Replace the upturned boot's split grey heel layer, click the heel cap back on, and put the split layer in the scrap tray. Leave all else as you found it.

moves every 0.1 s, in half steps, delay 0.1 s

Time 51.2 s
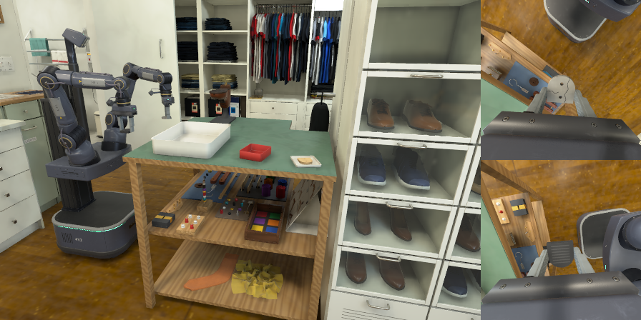C520 R353597623500600500404500529050e275532615 L385599711500600500465500594053e321533757

R497458499e502458499 L498458501e502458499
R498458501e503458501 L498458501e502458499
R498456501e503456501 L497458499e502458499
R498456501e503456501 L497456499e502456499
R497452499e502456499 L498452501e502456499
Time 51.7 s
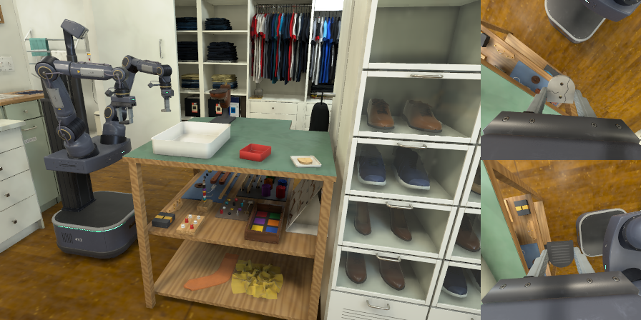C520 R353585623500600500404500529050e275519615 L384587711500600500465500594053e321520757

R498454501e502456499 L498454501e502456499
R498456501e503456501 L498456501e502456499
R498456501e503456501 L498456501e502456499
R498454501e503456501 L498454501e502456499
R498452501e502456499 L498452501e502456499
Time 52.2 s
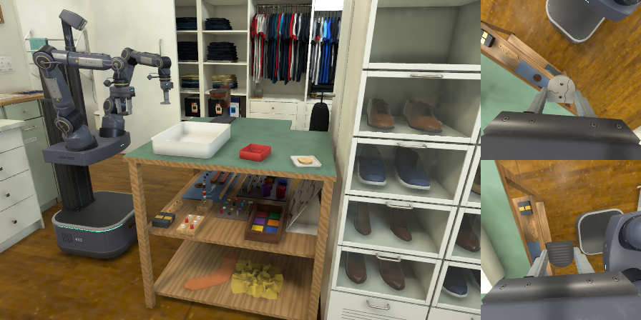C520 R353575623500600500404500529050e275510615 L385576711500600500465500594053e321511757

R498456501e502458499 L498456501e502458499
R497458499e503458501 L498458501e502458499
R497456499e503458501 L497456499e502458499
R498456501e503458501 L497456499e502458499
R498456501e503458501 L498456501e502458499
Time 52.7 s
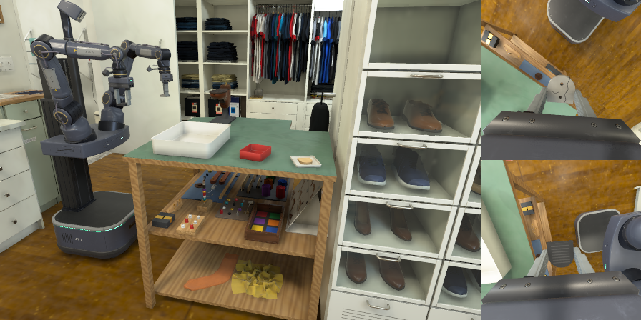C520 R353564623500600500404500529050e275499615 L385565711500600500465500594053e321500757

R498456501e503456501 L498456501e502456499
R498454501e502456499 L498454501e502456499
R497456499e502456499 L498458501e502456499
R498454501e503456501 L498454501e502456499
R498456501e503456501 L498454501e502456499
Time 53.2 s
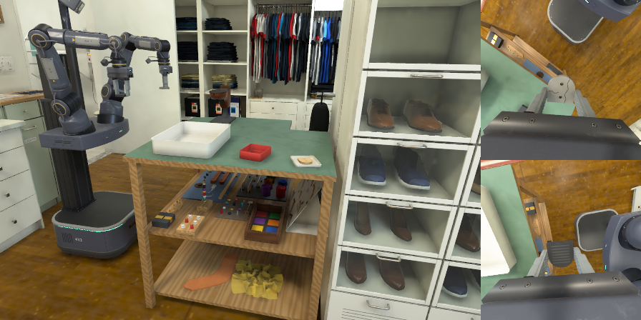C520 R353553623500600500404500529050e275488615 L385554711500600500465500594053e321489757

R498456501e503458501 L497456499e502458499
R497456499e502456499 L498456501e502456499
R498456501e502456499 L498456501e502456499
R498458501e503456501 L498458501e502458499
R498464501e503458501 L497464499e503458501
